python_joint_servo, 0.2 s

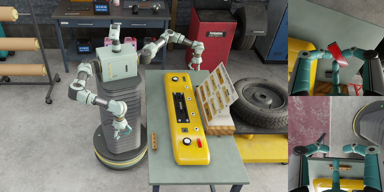R joints 102 25 -107 85 -106 95 73, 554 -132 128, 0 0 -100, -71 70 0, 38, tips 0 -27 133, 23 14 133, -23 14 132. L joints 83 131 -100 82 -109 89 41, -20 742 66, 0 0 -100, -45 89 0, 25, tips 0 24 133, 15 -10 132, -16 -10 132. Torso joints 328. Base. Camera 1612 -380 1382, -71 27 -65, 34 94 2
right.servo_j([1.781, 0.441, -1.872, 1.480, -1.858, 1.655, 1.268])
right.gripper.move(0.038)
right.move_thumb(0.000, -0.027, 0.133)
right.move_index(0.023, 0.014, 0.133)
right.move_middle(-0.023, 0.014, 0.132)
left.servo_j([1.443, 2.279, -1.744, 1.431, -1.906, 1.560, 0.709])
left.gripper.move(0.025)
left.move_thumb(0.000, 0.024, 0.133)
left.move_index(0.015, -0.010, 0.132)
left.move_middle(-0.016, -0.010, 0.132)
torso.move(0.328)
base.move(0.000, 0.000, 0.000)

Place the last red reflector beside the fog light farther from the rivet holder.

right.servo_j([1.781, 0.440, -1.871, 1.479, -1.858, 1.655, 1.268])
left.servo_j([1.356, 2.363, -1.631, 1.793, -1.934, 1.583, 0.644])
left.gripper.move(0.010)
left.move_thumb(0.000, 0.021, 0.131)
left.move_index(0.013, -0.006, 0.130)
left.move_middle(-0.014, -0.008, 0.130)
